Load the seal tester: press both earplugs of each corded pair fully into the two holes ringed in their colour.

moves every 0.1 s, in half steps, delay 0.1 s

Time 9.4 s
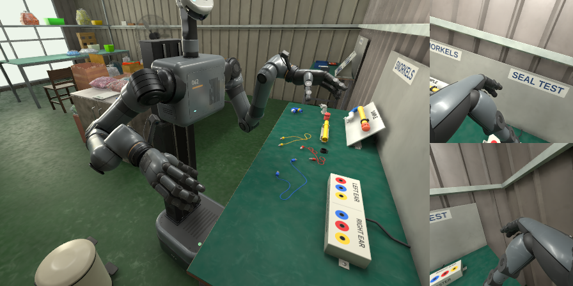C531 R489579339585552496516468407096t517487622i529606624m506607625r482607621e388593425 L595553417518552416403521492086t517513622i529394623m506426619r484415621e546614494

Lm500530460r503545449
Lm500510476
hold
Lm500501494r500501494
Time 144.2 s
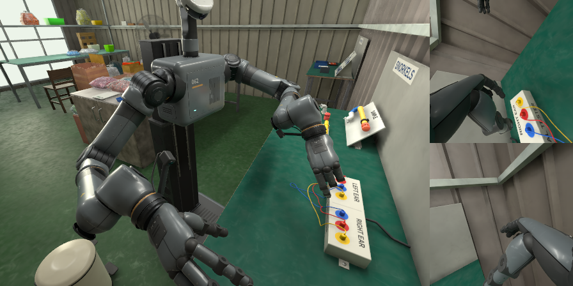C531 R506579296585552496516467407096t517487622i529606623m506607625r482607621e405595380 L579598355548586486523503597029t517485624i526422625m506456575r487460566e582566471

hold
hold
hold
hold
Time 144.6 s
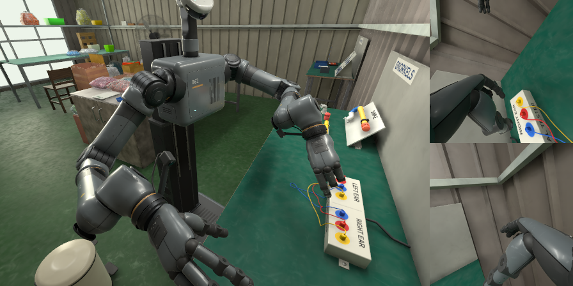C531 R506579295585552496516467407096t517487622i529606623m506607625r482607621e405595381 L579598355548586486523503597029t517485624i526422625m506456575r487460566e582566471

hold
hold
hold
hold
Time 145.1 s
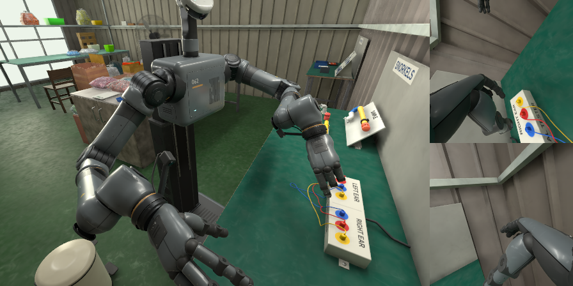C531 R506579295585552496516467407096t517487622i529606623m506607625r482607621e405595381 L579598355548586486523503597029t517485624i526423625m506456575r487460566e582566471

done
